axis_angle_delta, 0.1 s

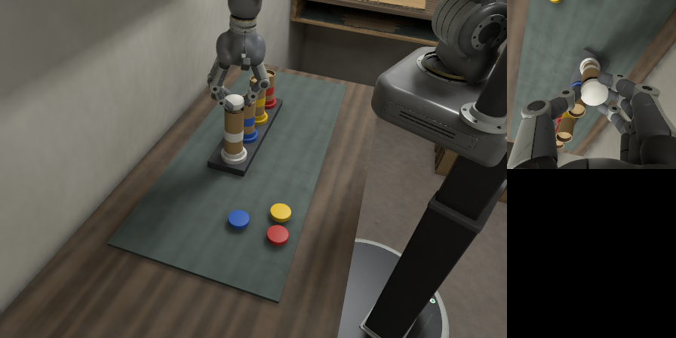R 449 277 223, 4 4 -100, 69 72 5, 43, tips 0 -29 174, 30 19 175, 0 38 179, -30 21 176. Base. Camera -108 875 720, 47 -58 -67, -75 -67 5

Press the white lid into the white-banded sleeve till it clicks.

position: -0.1 0.0 -0.2; gripper: 2.9; thumb: 0.0 2.4 -0.9; index: 0.0 -0.3 -0.1; middle: 0.0 -3.0 -0.8; ring: 0.0 -0.7 -0.2
base: 0.0 0.0 0.0
